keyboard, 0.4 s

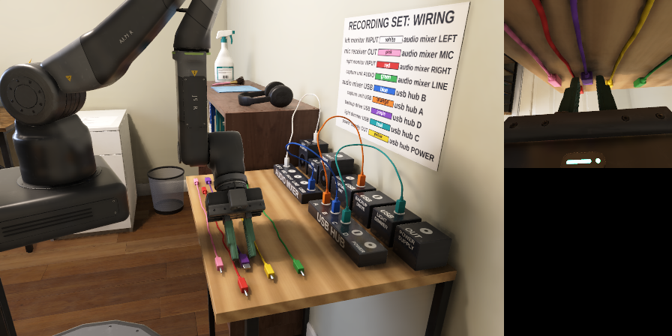R -15 373 569, 19 71 -68, 96 0 27, 23. Base. Camera 1153, 0 34 94, 100 0 0

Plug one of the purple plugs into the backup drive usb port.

> s1 x23
